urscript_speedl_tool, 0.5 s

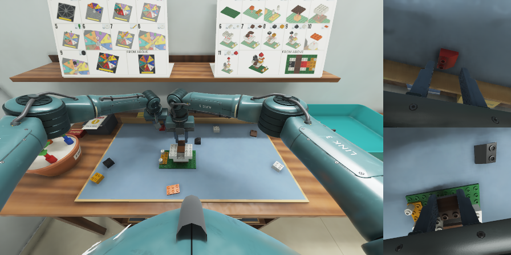R -46 431 395, 0 100 0, 100 0 4, 31. L -170 457 537, -1 93 37, -100 0 -4, 41. Base. Head 0 42. Camera 510, 0 67 74, 100 0 0

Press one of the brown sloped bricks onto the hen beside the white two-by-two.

speedl(in_tool([-0.024, 0.002, -0.001, 0.01, -0.01, 0.07]), a=5) # right
rq_move(254) # right
speedl(in_tool([0.000, 0.000, 0.000, 0.00, 0.00, 0.00]), a=5) # left
rq_move(160) # left
set_base([0.000, 0.000, 0.000])
set_head([0.00, 0.00])
